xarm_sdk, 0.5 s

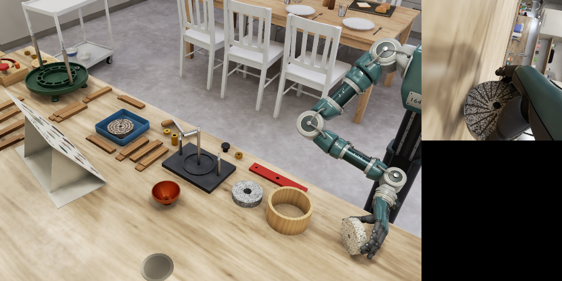R 499 14 43, 67 -52 -53, 63 78 4, 96, tips -1 -9 121, 23 120 117, 3 108 125, -15 107 121, -33 115 94. Base. Camera 1375 120 1020, -61 -49 -63, -63 77 2
arm.set_servo_cartesian([499.2, 13.6, 42.7, 175.9, 58.1, 137.5])
arm.set_gripper_position(850)
arm.move_thumb(-1.2, -8.7, 121.1)
arm.move_index(22.6, 120.0, 117.3)
arm.move_middle(2.6, 108.0, 125.3)
arm.move_ring(-14.7, 107.3, 121.4)
arm.move_little(-33.4, 115.1, 94.3)
base.move(0.0, 0.0, 0.0)

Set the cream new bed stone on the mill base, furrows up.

arm.set_servo_cartesian([501.8, 3.2, 88.4, 175.8, 47.8, 130.9])
arm.set_gripper_position(821)
arm.move_thumb(-1.2, 24.1, 125.0)
arm.move_index(22.6, 120.5, 117.8)
arm.move_middle(3.7, 87.6, 126.9)
arm.move_ring(-13.1, 86.0, 124.8)
arm.move_little(-33.4, 115.5, 94.2)
base.move(-0.1, -0.1, 0.0)
